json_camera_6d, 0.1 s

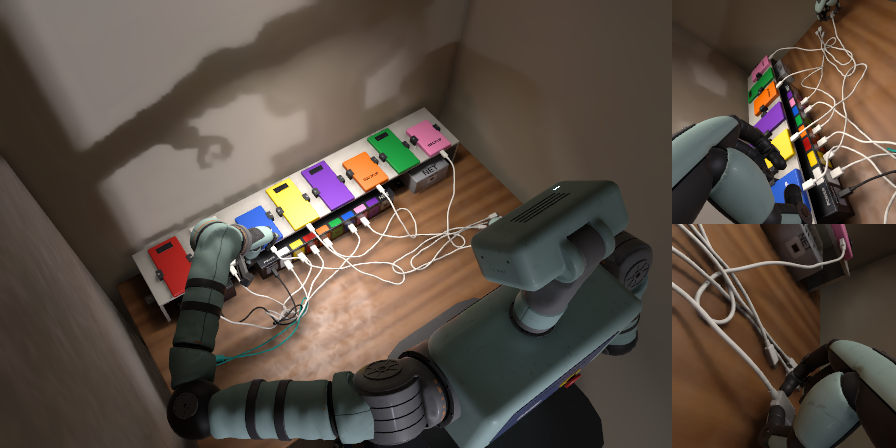R 430 43 1460, 28 48 83, -16 -83 53, 5, tips 15 26 90, 15 51 92, 6 38 53. L -159 65 1180, -9 49 87, -66 63 -42, 9, tips 15 -24 90, 14 -55 92, 5 -36 62. Base. Camera 2074, 2 -54 -84
{"right": {"position": [0.430, 0.043, 1.460], "rotation": [-0.945, 0.287, 0.156, -0.164, -0.831, 0.531], "gripper": 0.005, "thumb": [0.015, 0.026, 0.090], "index": [0.015, 0.051, 0.092], "middle": [0.006, 0.038, 0.053]}, "left": {"position": [-0.159, 0.065, 1.180], "rotation": [0.750, 0.607, -0.263, -0.656, 0.628, -0.419], "gripper": 0.009, "thumb": [0.015, -0.024, 0.090], "index": [0.014, -0.055, 0.092], "middle": [0.005, -0.036, 0.062]}, "base": [0.000, 0.000, 0.000]}

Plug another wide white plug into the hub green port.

{"right": {"position": [0.404, 0.033, 1.435], "rotation": [-0.895, 0.442, 0.058, -0.358, -0.789, 0.499], "gripper": 0.000, "thumb": [0.015, 0.032, 0.088], "index": [0.016, 0.045, 0.089], "middle": [0.006, 0.038, 0.053]}, "left": {"position": [-0.159, 0.065, 1.180], "rotation": [0.750, 0.607, -0.264, -0.656, 0.628, -0.419], "gripper": 0.009, "thumb": [0.015, -0.023, 0.091], "index": [0.014, -0.055, 0.092], "middle": [0.005, -0.036, 0.063]}, "base": [0.000, 0.000, 0.000]}
